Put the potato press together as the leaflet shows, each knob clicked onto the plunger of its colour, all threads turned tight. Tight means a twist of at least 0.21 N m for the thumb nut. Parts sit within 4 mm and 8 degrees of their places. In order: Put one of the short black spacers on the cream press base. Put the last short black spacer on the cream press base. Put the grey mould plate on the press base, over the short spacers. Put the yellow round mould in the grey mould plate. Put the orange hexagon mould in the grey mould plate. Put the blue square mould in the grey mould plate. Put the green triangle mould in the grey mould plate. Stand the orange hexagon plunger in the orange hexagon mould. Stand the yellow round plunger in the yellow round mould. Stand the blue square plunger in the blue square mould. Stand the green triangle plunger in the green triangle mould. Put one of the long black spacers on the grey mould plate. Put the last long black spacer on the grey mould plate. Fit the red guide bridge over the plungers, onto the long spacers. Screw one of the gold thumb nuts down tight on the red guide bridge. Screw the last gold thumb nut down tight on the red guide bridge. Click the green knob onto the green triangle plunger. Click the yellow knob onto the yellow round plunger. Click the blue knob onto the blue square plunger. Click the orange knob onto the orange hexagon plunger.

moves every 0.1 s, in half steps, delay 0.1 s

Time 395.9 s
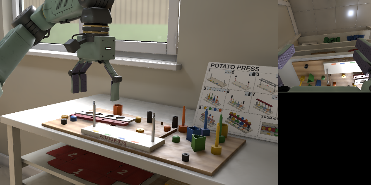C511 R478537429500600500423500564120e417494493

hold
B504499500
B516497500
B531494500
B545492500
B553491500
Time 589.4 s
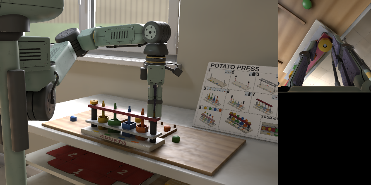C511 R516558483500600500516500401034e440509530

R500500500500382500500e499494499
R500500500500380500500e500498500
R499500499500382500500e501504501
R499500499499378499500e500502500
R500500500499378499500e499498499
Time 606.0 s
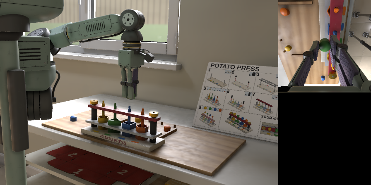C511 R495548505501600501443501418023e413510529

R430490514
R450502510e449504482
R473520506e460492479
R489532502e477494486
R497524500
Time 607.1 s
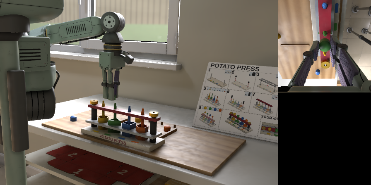C511 R480551508500600500443500418023e394513523

R509504492
R507504493
R509502495
R509502495
R506506495
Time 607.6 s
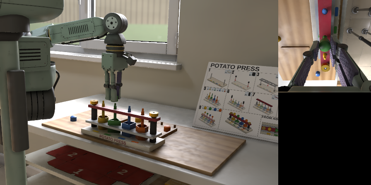C511 R483551506500600500443500418023e397512524

R503508497
R501510499
R501510499
R500510500
R500510500
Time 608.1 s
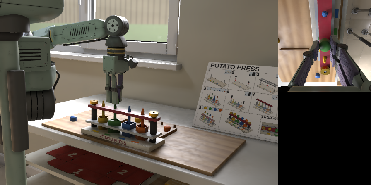C511 R484554506500600500443500418023e398512525

R500512500
R500512500
R500512500
R500516500
R500520500
R499526501
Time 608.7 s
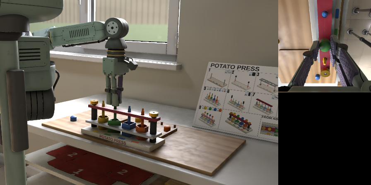C511 R484555506500600501443501418023e397513525

R499530501
R500530500
hold
hold
R499528501
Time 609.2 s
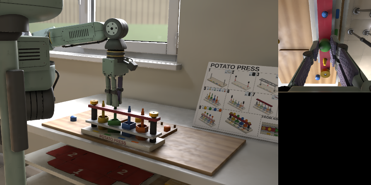C511 R484556505501600501443501418023e397513525

hold
R499520501
R500506500500500500500
R500498500500500500512
hold
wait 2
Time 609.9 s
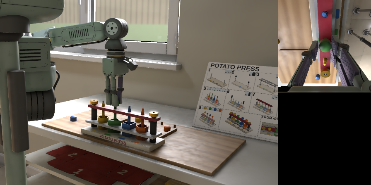C511 R484556506501600501443501418031e397513525

hold
hold
R500490500
R500472503
R506462513
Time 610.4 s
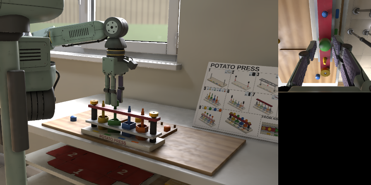C511 R484553506501600501443501418036e397512525

R513464529
R521480551501500501506
R530500573
R535518584500500500500
R536534586
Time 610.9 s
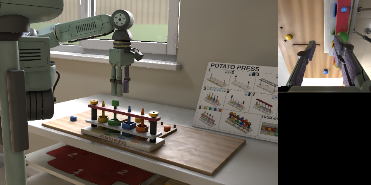C511 R489549518500600501443501418042e401511526

R535544584
R535550584
R534548583
R534548583500500500500
R532548578
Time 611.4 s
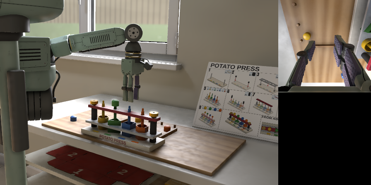C511 R498560541500600500443500418042e410519531

R529546568
R520544546
R511544525
R505534512
hold
